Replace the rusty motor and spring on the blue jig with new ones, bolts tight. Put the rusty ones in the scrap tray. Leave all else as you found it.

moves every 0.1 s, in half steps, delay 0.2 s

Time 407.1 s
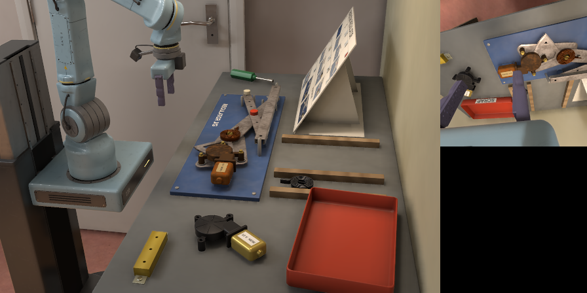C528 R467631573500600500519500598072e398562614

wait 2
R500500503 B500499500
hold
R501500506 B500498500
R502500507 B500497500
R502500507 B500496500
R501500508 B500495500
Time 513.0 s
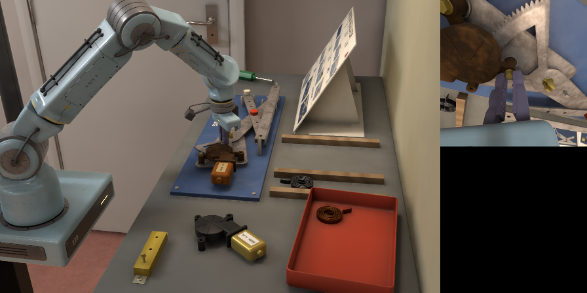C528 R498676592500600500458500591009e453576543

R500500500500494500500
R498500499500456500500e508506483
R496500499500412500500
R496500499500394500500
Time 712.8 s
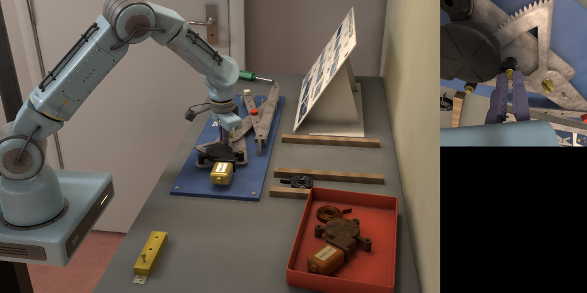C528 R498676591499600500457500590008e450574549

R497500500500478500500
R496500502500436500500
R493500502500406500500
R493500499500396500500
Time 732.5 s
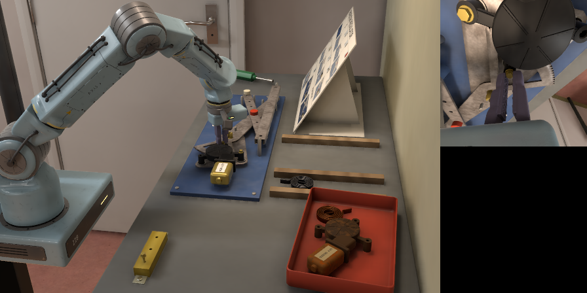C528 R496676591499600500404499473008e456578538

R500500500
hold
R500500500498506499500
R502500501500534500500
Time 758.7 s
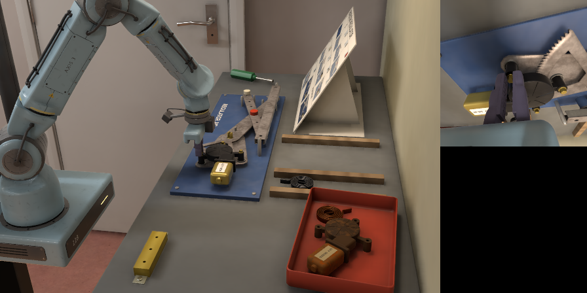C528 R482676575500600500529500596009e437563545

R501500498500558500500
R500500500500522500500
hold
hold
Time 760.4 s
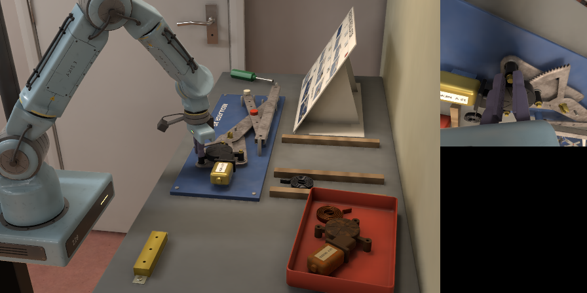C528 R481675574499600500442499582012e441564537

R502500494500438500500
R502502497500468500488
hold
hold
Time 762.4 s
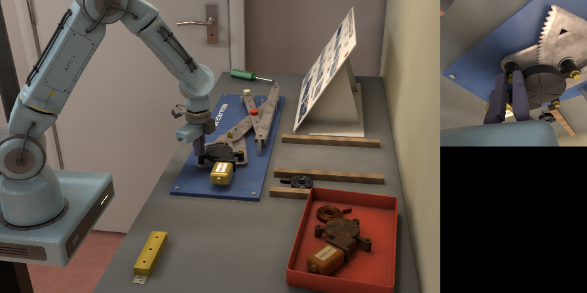C528 R483676575500600500561500579009e436563549

R498500499500502500503
R498500499500488500500
R497500500500448500500
R494500501500412500500
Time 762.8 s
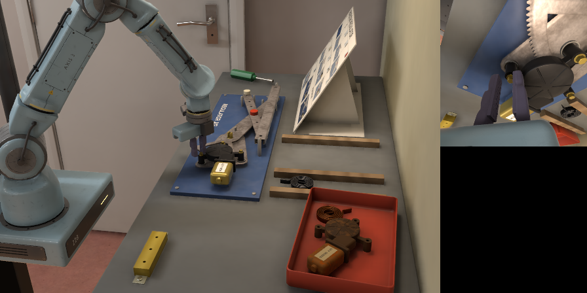C528 R483676575500600500576500565018e436563551

R494500501500396500500
R496500499500394500500
R495500496500394500500
R495500493498394499500
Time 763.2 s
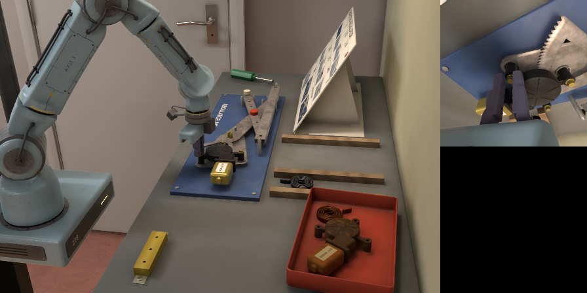C528 R482676575499600500521500598012e438563544

R497500495500396500500
R497500495500396500500
R501500493500396500500e516510460
R501500493500404500500
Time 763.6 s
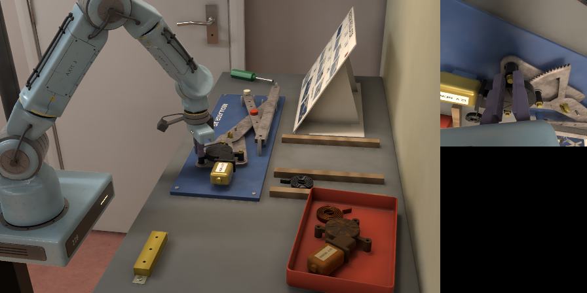C528 R481676574499600500452500588012e440564539

R502500494500432500500
R501500498500464500488
hold
hold
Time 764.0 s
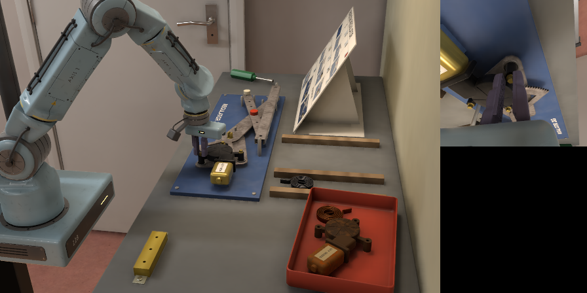C528 R481676573499600500408499538012e443565532

hold
hold
hold
R500500500500510500500
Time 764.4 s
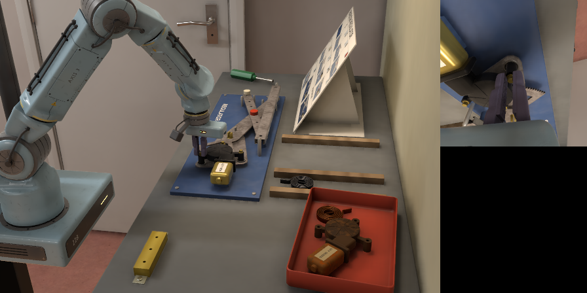C528 R482676573499600500406499533009e443566531

R500502503500552500500
R499502504500592500500
R501502506500610500500
R501502506500616500500
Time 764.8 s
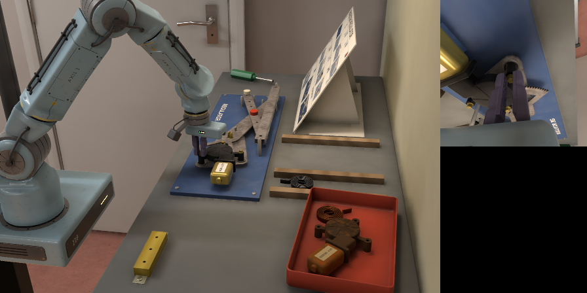C528 R481676573499600500413499549009e442565533

R502502504500618500500
R503502505500620500500
R505502504500618500500
R504502501500616500500
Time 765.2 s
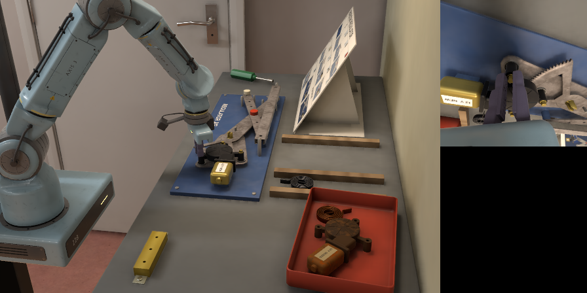C528 R482676575499600500480500598009e439563541

R504502501500600500500
R503502500500580500500
R501500498500548500500
R498500499500516500510
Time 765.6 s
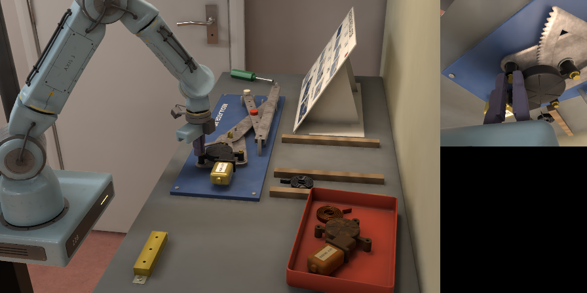C528 R483676575499600500560500580009e436563549

hold
R498500499500492500500
R497500500500454500500
R494500501500414500500e513502470
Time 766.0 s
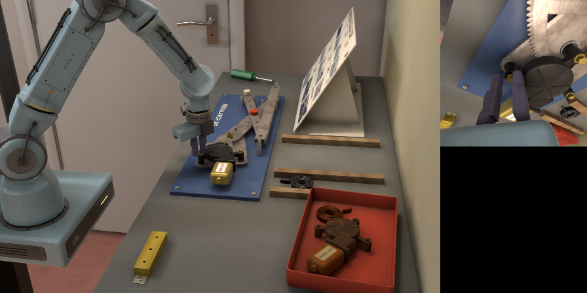C528 R483676575500600500576500565019e435563551

R494500501500396500493
R494500498500394500500
R494500498498394499500
R497500495498394499500
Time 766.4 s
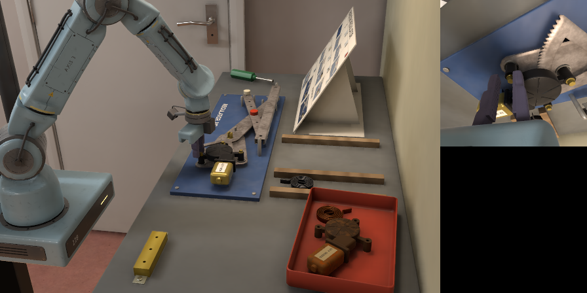C528 R482676575499600501532500595015e437563546

R497500495500396500500
R498500493500396500500
R501500493500394500500
R502502494500400500500e518512461
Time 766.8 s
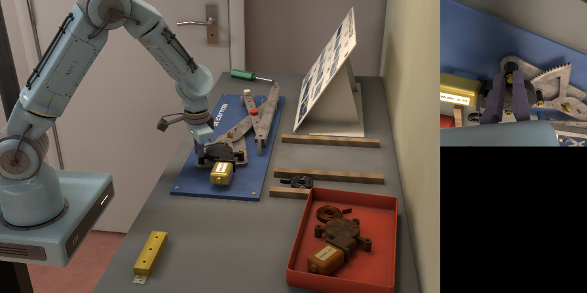C528 R481676574500600500446500584012e440564537

R502500494500430500500
R501500496500462500488
R501500498500486500500
hold
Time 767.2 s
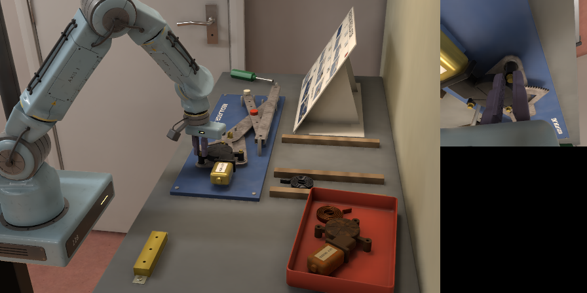C528 R481676573499600500408499539012e443566532

hold
hold
hold
hold
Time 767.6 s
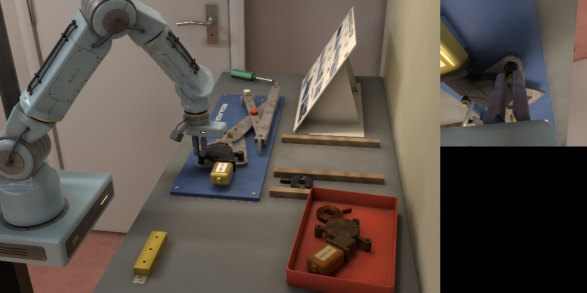C528 R482676573499600500405499533009e443566531

hold
R500500503500546500500
R499500504500594500500
R501500506500614500500
R501500506500618500500
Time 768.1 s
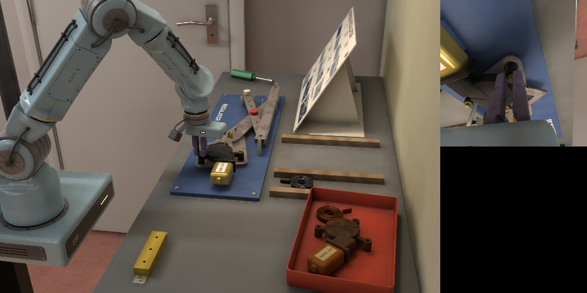C528 R481676573499600500416499554009e442565534

R502502504500618500500
R502502504500618500500
R503502502500618500500
R504502501500616500500
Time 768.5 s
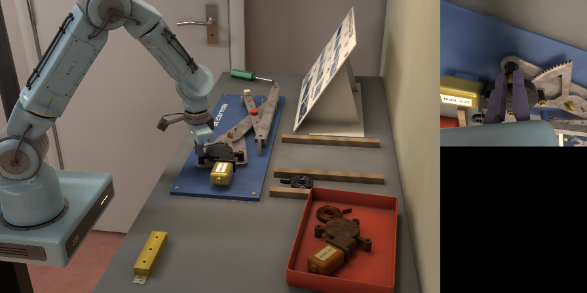C528 R482676575500600500478500598009e439563541

R504502501500604500500
R503502500500584500500
R501500498500550500500
R498500499500518500510
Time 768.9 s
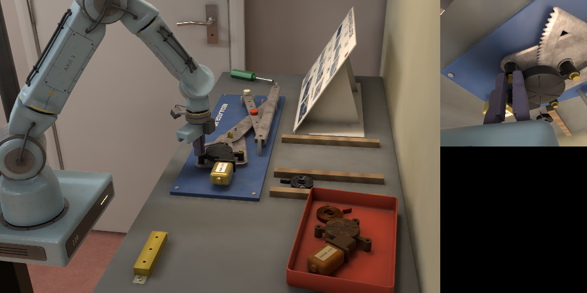C528 R483676575500600500559500581009e436563549

hold
R498500499500494500500
R497500500500458500500
R494500501499416502500e513502470
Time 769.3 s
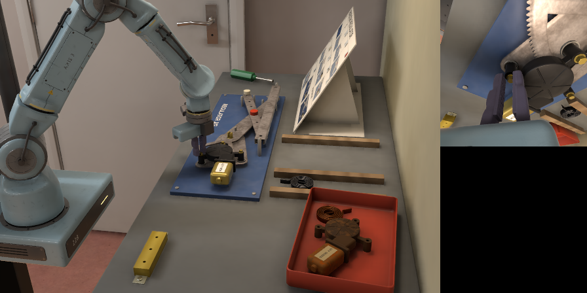C528 R483676575500600500576500565016e435563551

R494500501500398500492
R496500499500394500500
R494500498500392500500
R495500496500394500500
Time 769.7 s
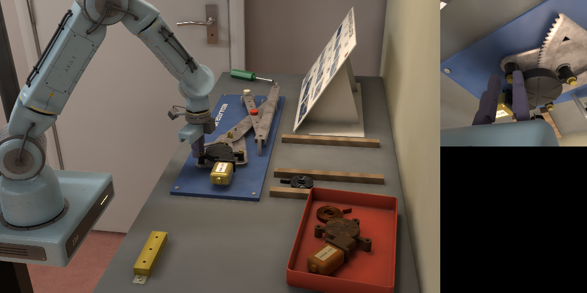C528 R482676575499600500535500594016e437563546

R497500495500396500500
R498500493500394500500
R499500492500394500500
R501500493500400500500
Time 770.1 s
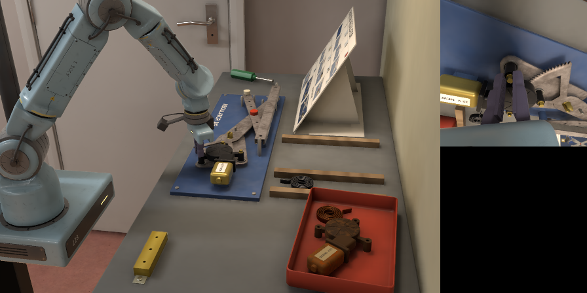C528 R481676574499600500447500585011e441564537

R501500496500426500500
R502502497501460498488
R501502498501484498500
R501500498500496500500
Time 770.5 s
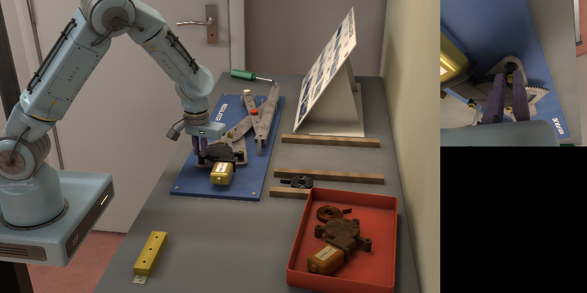C528 R481676573499600500408499540011e442565532

hold
hold
hold
R500500500500506500500
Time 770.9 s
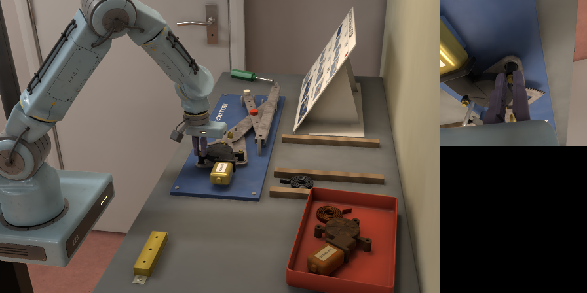C528 R482676573500600500405499532009e443566532

R500500503500544500500
R499500504500588500500
R501500506500610500500e488492531
R501500506500616500500
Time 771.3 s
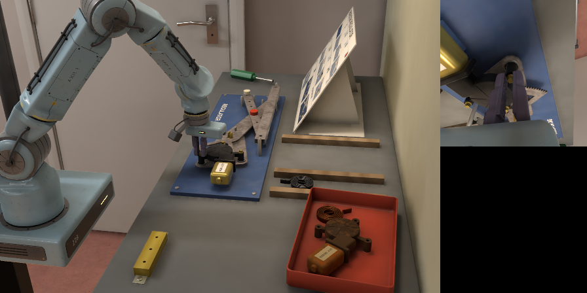C528 R481676573500600500415499553009e441565535

R502502504500618500500
R502502504500618500500
R503502502500618500500
R503500502500618500500
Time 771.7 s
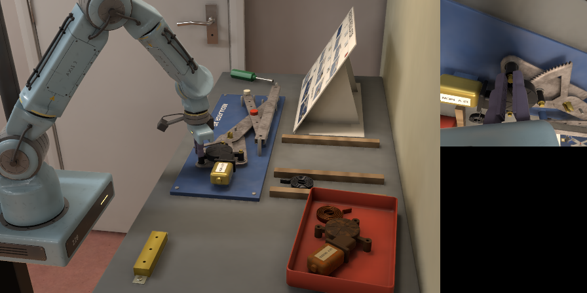C528 R482676575500600500476500597009e439563541

R504500501500606500500
R503502500500586500500
R501500498502554501500
R500500500502520501510
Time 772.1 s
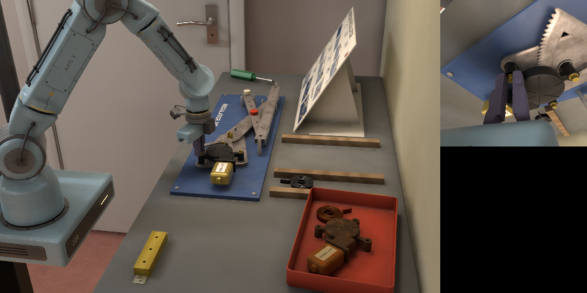C528 R483676575500600500564500577009e436563550

hold
R498500499500496500500
R497500500500464500500
R494500501500422500500
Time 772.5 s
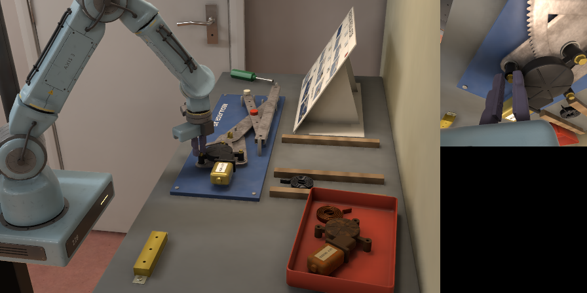C528 R483676575500600500576500566019e436563551

R494500501500398500492
R496500499500394500500
R495500496500394500500e515504461
R495500496500394500500
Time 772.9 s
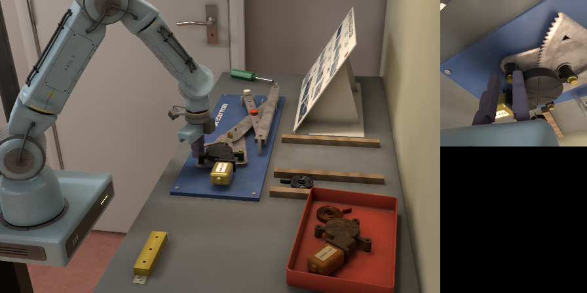C528 R482676575500600500526500596015e438563545

R497500495500396500500
R497500495500394500500
R498500493500396500500
R501500493500398500500
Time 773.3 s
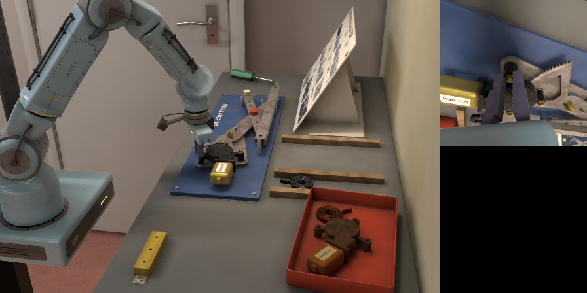C528 R481676574499600500449499586011e441564537

R502500494500422500500
R502502497500456500488
R501502498500482500500
R501500498500494500500
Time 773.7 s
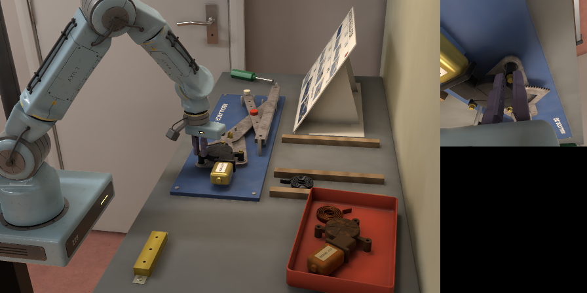C528 R481676573499600500409499541011e443565532

hold
hold
hold
R500500500501504498500
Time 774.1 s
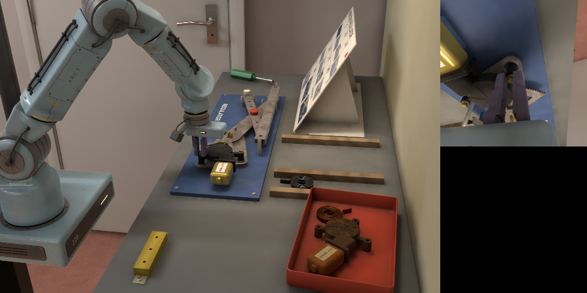C528 R482676573499600500405499532009e443566532

R500500503500540500500
R499500504500584500500
R501500506500608500500
R501500506500616500500e485494532
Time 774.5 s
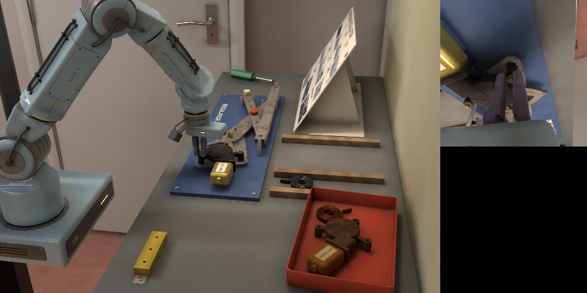C528 R481676573499600500410499544009e443565533

R502500504500616500500
R503500505500618500500
R505500504500618500500
R503500502500618500500
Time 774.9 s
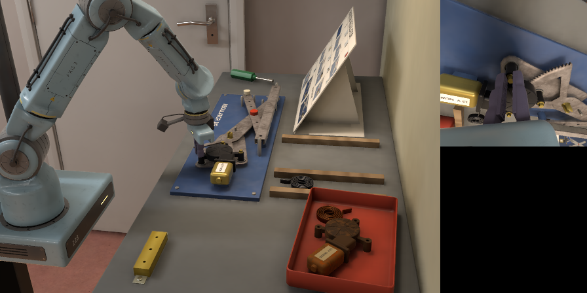C528 R482676575499600500474500597009e439564540

R504500501500606500500
R503500500500590500500
R501500498500558500500
hold
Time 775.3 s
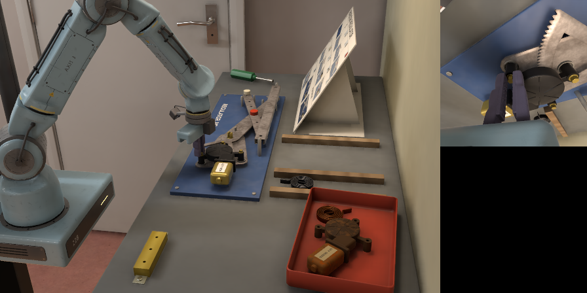C528 R483676575500600500556500583009e436563548

R498500499500504500500
hold
R498500499500498500510
hold
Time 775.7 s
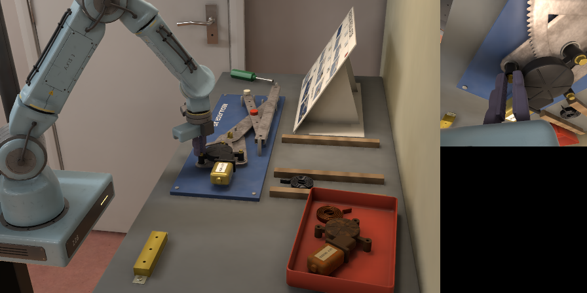C528 R483676575500600500576500565009e436563551

hold
R497500500500466500500
R494500501500424500500
R494500501500400500492
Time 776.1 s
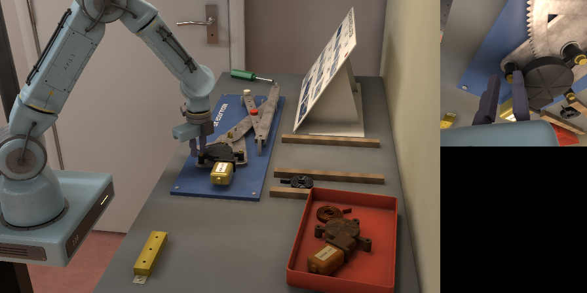C528 R483676575500600500574500568019e436563550

R496500499500394500500
R495500496500394500500
R495500496500394500500e515504461
R495500496498394499500
